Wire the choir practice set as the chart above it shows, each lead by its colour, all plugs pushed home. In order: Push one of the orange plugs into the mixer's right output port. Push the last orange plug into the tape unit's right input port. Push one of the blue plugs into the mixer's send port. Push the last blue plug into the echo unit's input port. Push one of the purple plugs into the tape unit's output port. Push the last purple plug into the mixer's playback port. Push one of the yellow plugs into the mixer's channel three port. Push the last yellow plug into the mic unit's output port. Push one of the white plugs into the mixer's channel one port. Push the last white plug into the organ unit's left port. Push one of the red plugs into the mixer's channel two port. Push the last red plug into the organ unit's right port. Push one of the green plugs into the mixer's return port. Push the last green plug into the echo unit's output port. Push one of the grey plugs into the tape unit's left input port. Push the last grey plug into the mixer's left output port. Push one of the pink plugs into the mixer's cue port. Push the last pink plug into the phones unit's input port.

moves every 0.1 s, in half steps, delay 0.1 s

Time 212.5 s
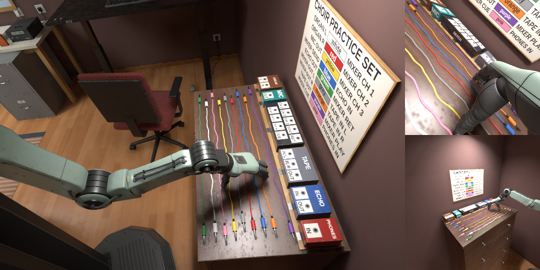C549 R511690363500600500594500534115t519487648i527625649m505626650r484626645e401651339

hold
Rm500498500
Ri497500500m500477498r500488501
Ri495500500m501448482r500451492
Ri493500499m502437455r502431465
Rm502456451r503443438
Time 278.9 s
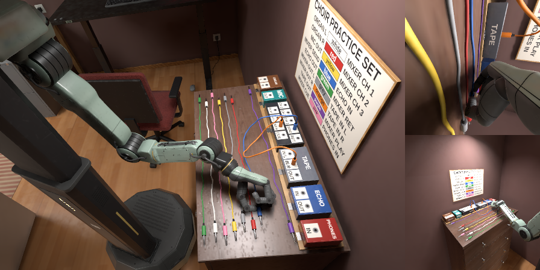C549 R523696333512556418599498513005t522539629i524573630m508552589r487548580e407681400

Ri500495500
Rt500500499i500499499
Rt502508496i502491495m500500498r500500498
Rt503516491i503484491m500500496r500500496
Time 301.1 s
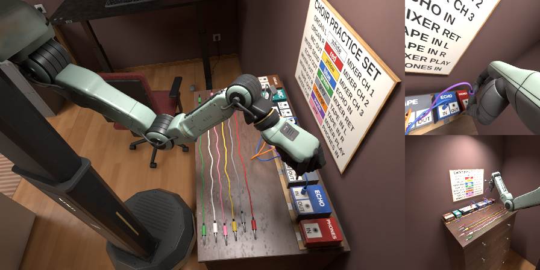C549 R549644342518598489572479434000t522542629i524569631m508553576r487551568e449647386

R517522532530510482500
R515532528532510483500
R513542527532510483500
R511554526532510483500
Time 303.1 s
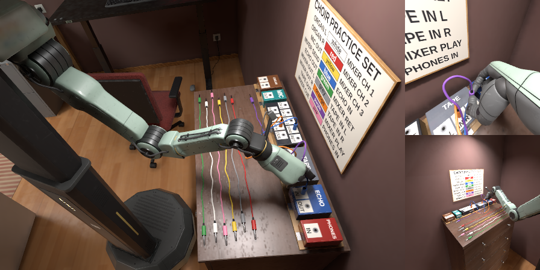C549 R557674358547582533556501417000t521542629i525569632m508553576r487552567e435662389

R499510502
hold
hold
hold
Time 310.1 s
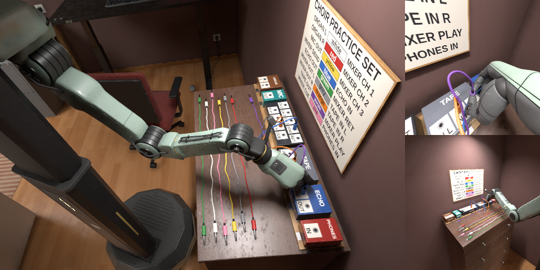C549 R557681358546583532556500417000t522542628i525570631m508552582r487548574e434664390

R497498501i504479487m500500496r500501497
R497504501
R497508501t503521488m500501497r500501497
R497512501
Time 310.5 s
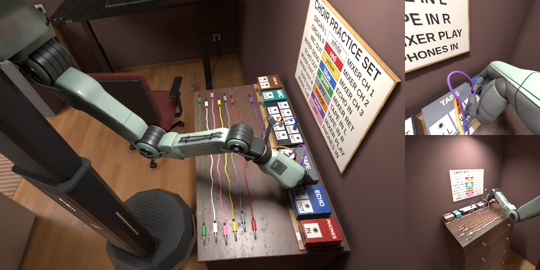C549 R557680358546583532556500417000t522542629i525569631m508552578r487549570e434664390

R499516502
R499520502i504478486m500501499r500502499
R498526504
R500528504
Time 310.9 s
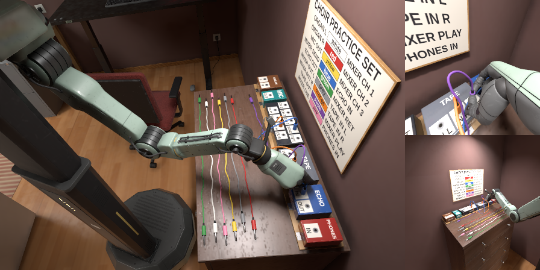C549 R557681358547582531556499417000t522542628i525569631m508554576r487551568e433664390

R500530504
hold
hold
R501532503
R501534503
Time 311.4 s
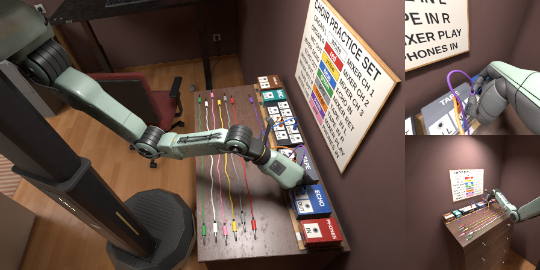C549 R557681358548582531556499417000t523542628i525569631m508554575r487552568e433664390

R500536504
R500534504
hold
hold
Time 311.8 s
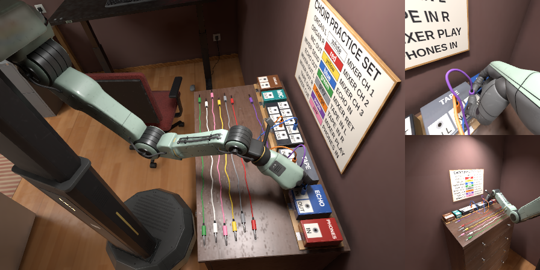C549 R557682358548582531556499417000t523542628i525569631m508554575r487552568e433665390

hold
hold
R502520505
R502508505
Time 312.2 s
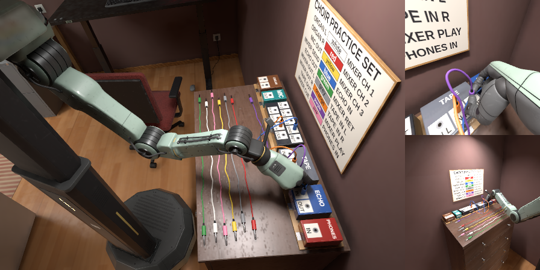C549 R557682358548582531556499417000t523542628i525569631m508554575r487552568e433665390

R503506504
R501506503
R500506504
hold
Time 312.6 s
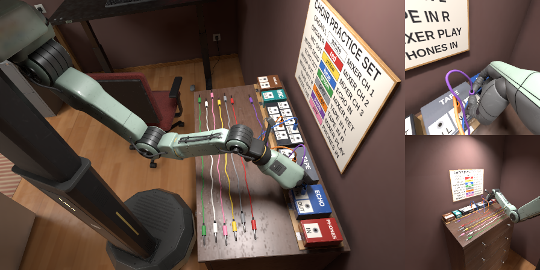C549 R557681358546583531556500417000t522542628i525569631m508554575r487552568e433664390

hold
R501502503
R501496503
R501488503
R501478503
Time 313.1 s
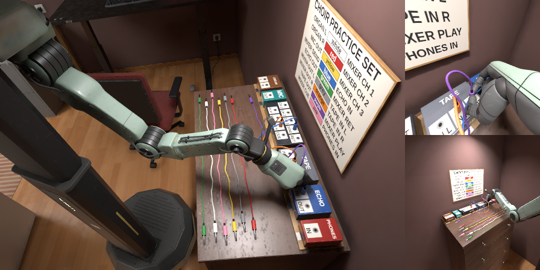C549 R557681358546583531556500417000t522543629i525569632m508554575r487552568e434664390

R501472503
R501464503
R501460503
R501460503
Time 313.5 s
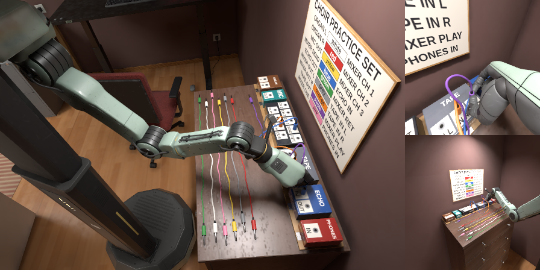C549 R557678358546583532556501417000t520543629i525569632m508554575r487552568e434663389

R498470504
R500482500
R503484499
R500486500
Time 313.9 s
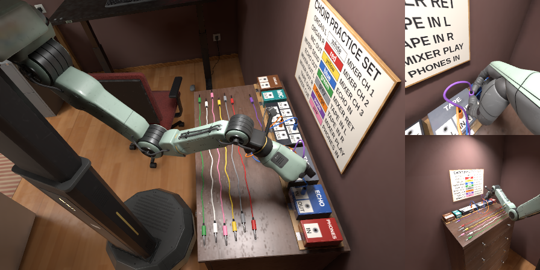C549 R557671358546583532556500417000t520543629i525569632m508554575r487552568e436662389

hold
hold
R500500500
hold
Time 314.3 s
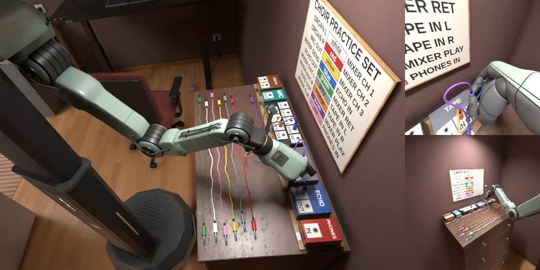C549 R557670359546583532556500417000t520543629i525569632m508554575r487552568e437661389

hold
R504502502
R507506504
R507510504
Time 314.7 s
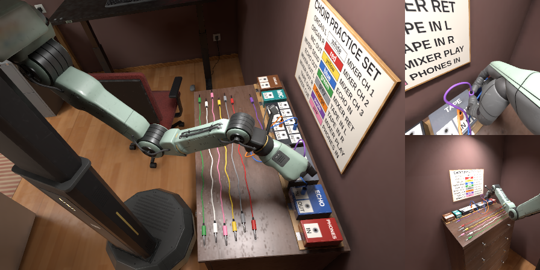C549 R558670359546583532556500417000t520543629i525569632m508554575r487552568e437661389

R504512502
R494508499
R485504494
R481500493
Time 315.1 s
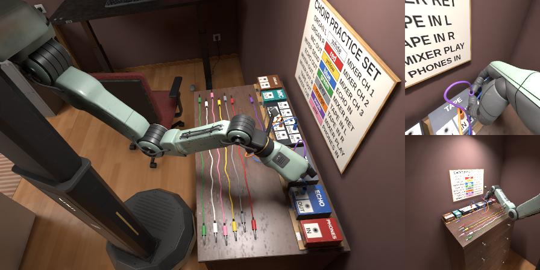C549 R558672359546583532556500417000t520543629i525569632m508554575r487552568e437661389

R481498493
R482500491
R482500491
R481500493
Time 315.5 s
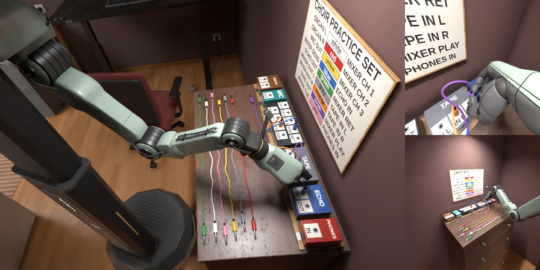C549 R554672357546583532556500417000t520543629i525569632m508554575r487552568e434663389

R483500493
R496498500
R509498505
R520498508
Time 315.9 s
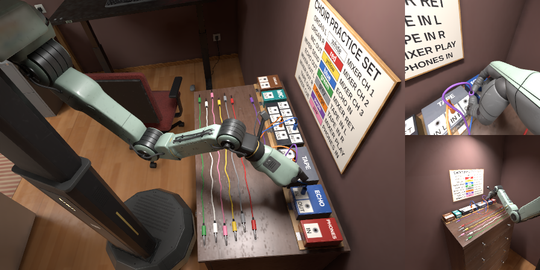C549 R552672356546583532556500417000t520543629i525569632m508554575r487552568e432665388

R524498510
R521496511
R514496507
R507496504
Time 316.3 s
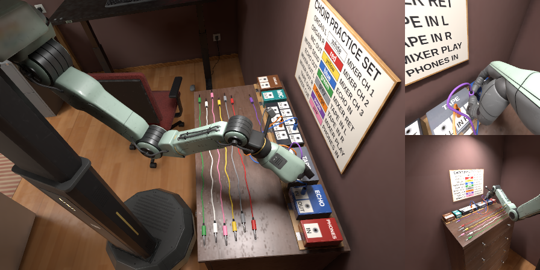C549 R556672358546583532556501417000t520543629i525569632m508554575r487552568e435662389

hold
R500500500
hold
hold
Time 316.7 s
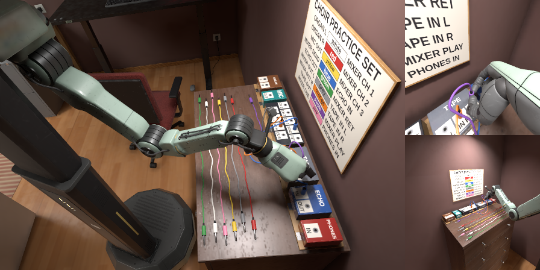C549 R557672358546583532556500417000t520543629i525569632m508554575r487552568e436662389

hold
hold
R498504499501500498500
R497510496504500497500
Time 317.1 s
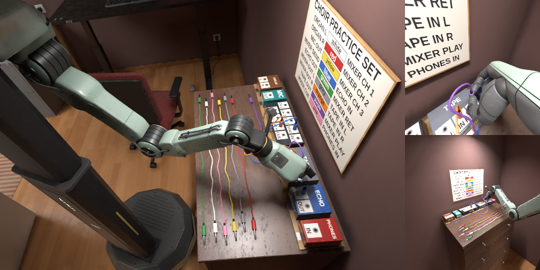C549 R557672358546583532556500417000t520543629i525569632m508554575r487552568e436662389

R497512496
R498510499
R500508500
R500508500
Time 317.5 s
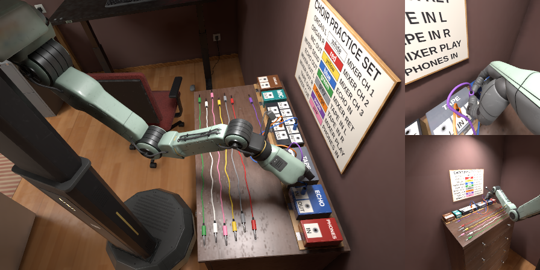C549 R557674358547582533556501417000t520543629i525569632m508554575r487552568e435663389

R499506502
hold
hold
hold
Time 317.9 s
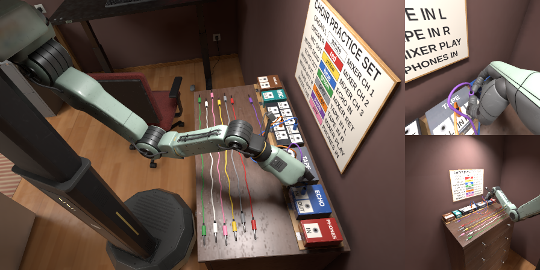C549 R557675358547582533556501417000t521543629i525569632m508554575r487552568e434663389

hold
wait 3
R499504502
R499508502
R499510502
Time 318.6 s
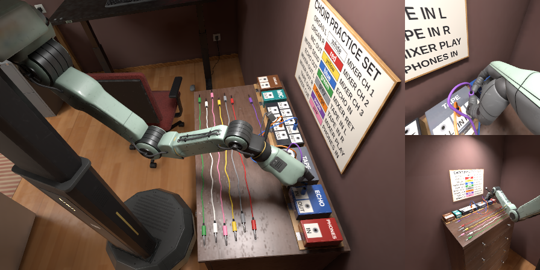C549 R557676358547582533556501417000t520543629i525569632m508554575r487552568e434663389

R499508502
R499508502
R499512502
R499514502
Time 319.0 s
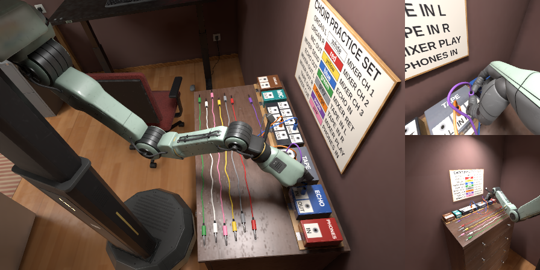C549 R557677358548582533556501417000t521543629i525569632m508554575r487552568e434664389

R499516502
R499518502
R499518502
R499518502
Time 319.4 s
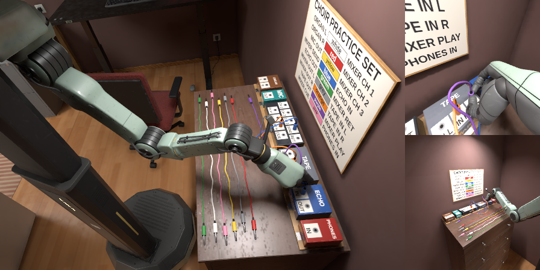C549 R557678358548582533556501417000t521543629i525569632m508554575r487552568e433664389

R499520502
R501524503
R500526504
R500528504
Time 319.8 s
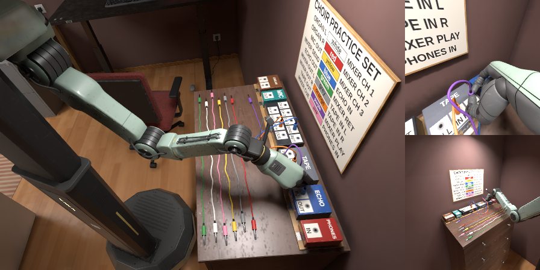C549 R557679358548581533556500417000t522543629i525569631m508554575r487552568e433664389

R502532505
R503532506
R503530506
hold
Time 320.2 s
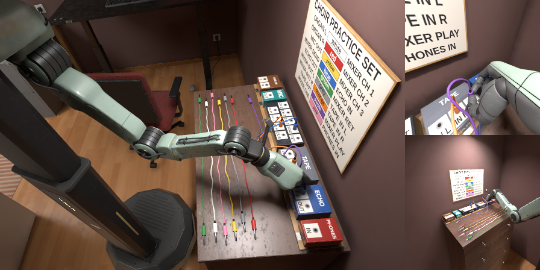C549 R556681357548581532556500417000t523543629i525568631m508554575r487552568e433665389

hold
hold
hold
R503528506
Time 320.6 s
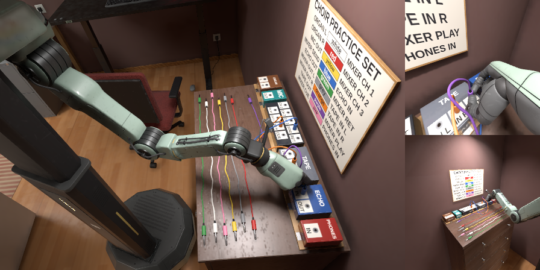C549 R556681357548581532556499417000t523543629i525568631m508554575r487552568e432665390

R503530506
R503530506
R503532506
hold
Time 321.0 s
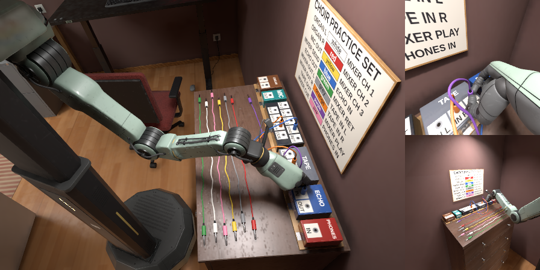C549 R556682357549581532556499417000t523543628i525569631m508554575r487552568e432665390

hold
hold
hold
hold
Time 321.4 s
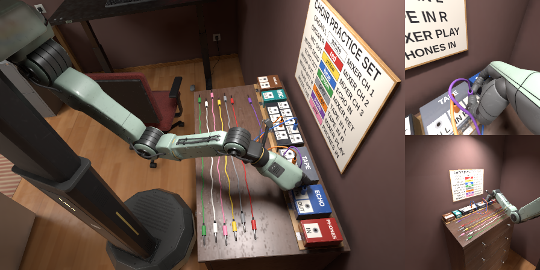C549 R557682357549581532556499417000t523543628i525569631m508554575r487552568e432665390

R503520506t502519490i503480488m500500501r500499501
R503512508t501510495i501490494m500499506r500498505
R503506506t500499499i499502498m500499507r500499507
R503502506t500495500i499506499m500498510r500498509
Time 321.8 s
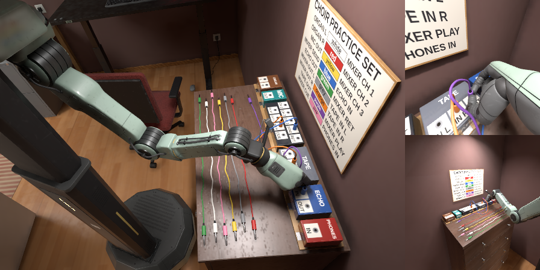C549 R557682358548582532556499417000t522543628i524569631m508553579r487550571e432665390

R502500505i499507500m500499509r500498507
R499500502t500495501m500500504
R497498496t500498500i499503500m500501504
R495494493m500501503
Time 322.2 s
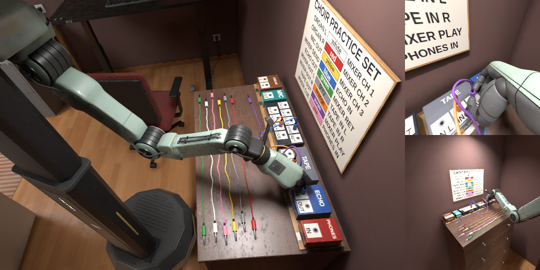C549 R557681359547582532556500417007t522538629i524576631m508552588r487548579e433665390

R488488489t500501500m500501503
R480480483
R472464476i500501500
R467456476i500500501m500500499
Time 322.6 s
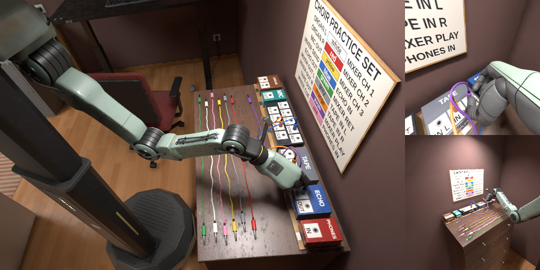C549 R554678357547582533556501417007t522538629i523576630m508553591r487548579e432665389

R481470485i500499500
Ri500498500m500499498
R502500501
hold
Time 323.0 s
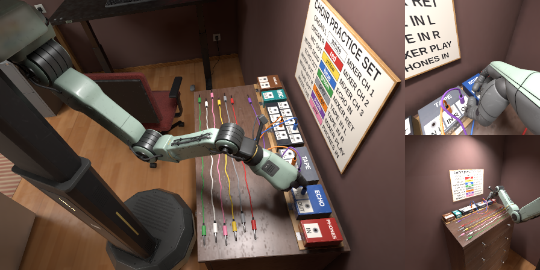C549 R550673354547582533556501417006t522538629i524575631m508552590r487548579e431665387

R497496501t500497500i500502500
R497472505500498500500t500494500i499506500
R498448512500496500500t500491500i499509500
R496428529500490500500t500489500i499510500
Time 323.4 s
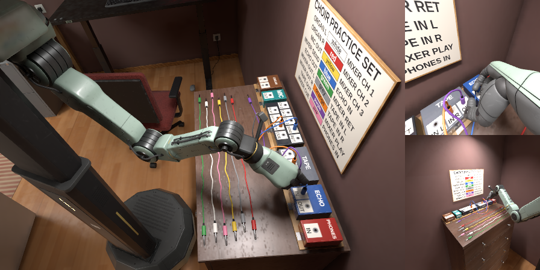C549 R550669354547582533557501418012t522534629i523579631m508552589r487548579e432665387

R491420547498484499500t499489502i498510501
R486422561497478501500t498489508i498510507
R484432573497474501500t497489513i498507511
R482446583496472500500t498491515i498509515
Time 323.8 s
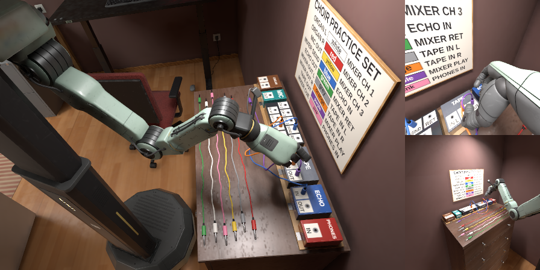C549 R547652366543582538567499426033t521520634i521593636m508552589r487548579e436661387

R478460590495472502500t499494510
R473474594494472503500i500504505
R472488598492472503500t500499502
R472502598491472504500
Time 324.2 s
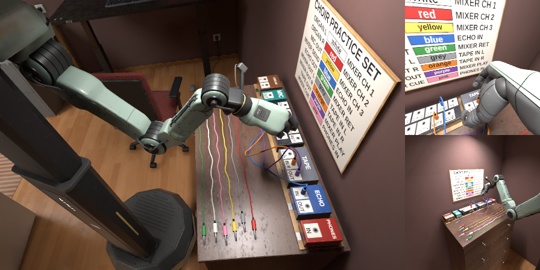C549 R542644386534585541581497441045t519512647i519601649m508552589r487548579e438661392

R471510600491474504500
R470516597491474504500
R470522597491474504500
R471524595491474504500
